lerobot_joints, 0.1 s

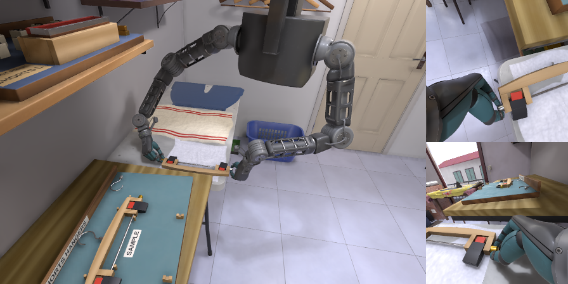R joints 8 62 -45 72 143 -45 -55, 403 -374 756, -22 63 -74, 95 32 -1, 3, tips 15 34 124, 16 60 126, 7 45 63, -10 43 56. L joints 4 20 -49 100 36 -74 85, 280 -40 751, -54 -65 -53, -55 -21 81, 4, tips 15 -32 124, 16 -58 125, 7 -44 64, -10 -42 56. Torso joints 416. Base. Camera 1095 288 1500, -73 -39 -56, -50 87 4
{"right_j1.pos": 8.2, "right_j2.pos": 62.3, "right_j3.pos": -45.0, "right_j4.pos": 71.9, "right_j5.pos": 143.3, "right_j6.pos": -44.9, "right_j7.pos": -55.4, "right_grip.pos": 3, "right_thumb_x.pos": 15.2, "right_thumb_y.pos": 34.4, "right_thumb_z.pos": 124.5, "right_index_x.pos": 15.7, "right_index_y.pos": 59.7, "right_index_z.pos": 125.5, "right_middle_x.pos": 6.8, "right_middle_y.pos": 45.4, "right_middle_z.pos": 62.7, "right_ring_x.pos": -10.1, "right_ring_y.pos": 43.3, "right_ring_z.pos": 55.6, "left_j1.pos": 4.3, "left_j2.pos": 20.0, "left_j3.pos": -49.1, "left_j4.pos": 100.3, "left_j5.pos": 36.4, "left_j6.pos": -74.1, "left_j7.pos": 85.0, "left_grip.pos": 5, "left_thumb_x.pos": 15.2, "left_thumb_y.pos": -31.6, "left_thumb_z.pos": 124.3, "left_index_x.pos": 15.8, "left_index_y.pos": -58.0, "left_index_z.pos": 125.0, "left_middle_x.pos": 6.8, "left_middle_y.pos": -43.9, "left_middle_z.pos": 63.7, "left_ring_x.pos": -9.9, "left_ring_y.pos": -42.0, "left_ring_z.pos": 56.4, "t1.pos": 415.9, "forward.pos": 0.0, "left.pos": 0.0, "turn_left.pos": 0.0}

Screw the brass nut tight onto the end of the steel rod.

{"right_j1.pos": 8.1, "right_j2.pos": 62.4, "right_j3.pos": -45.0, "right_j4.pos": 72.0, "right_j5.pos": 143.3, "right_j6.pos": -44.8, "right_j7.pos": -55.3, "right_grip.pos": 0, "right_thumb_x.pos": 16.9, "right_thumb_y.pos": 45.5, "right_thumb_z.pos": 121.0, "right_index_x.pos": 17.1, "right_index_y.pos": 48.3, "right_index_z.pos": 122.1, "right_middle_x.pos": 6.8, "right_middle_y.pos": 45.5, "right_middle_z.pos": 62.8, "right_ring_x.pos": -10.0, "right_ring_y.pos": 43.3, "right_ring_z.pos": 55.5, "left_j1.pos": 1.6, "left_j2.pos": 22.8, "left_j3.pos": -58.0, "left_j4.pos": 109.3, "left_j5.pos": 9.0, "left_j6.pos": -69.8, "left_j7.pos": 95.6, "left_grip.pos": 0, "left_thumb_x.pos": 16.0, "left_thumb_y.pos": -42.7, "left_thumb_z.pos": 121.2, "left_index_x.pos": 16.9, "left_index_y.pos": -49.9, "left_index_z.pos": 122.8, "left_middle_x.pos": 6.8, "left_middle_y.pos": -44.7, "left_middle_z.pos": 63.2, "left_ring_x.pos": -9.9, "left_ring_y.pos": -42.3, "left_ring_z.pos": 55.9, "t1.pos": 415.7, "forward.pos": -0.1, "left.pos": 0.0, "turn_left.pos": 0.0}
